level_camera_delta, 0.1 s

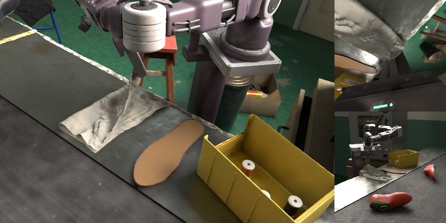R -14 499 759, 42 90 9, -21 0 98, 2. Camera 1380, 7 64 77, 99 -11 0

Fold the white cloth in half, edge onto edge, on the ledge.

R490484502500500499499
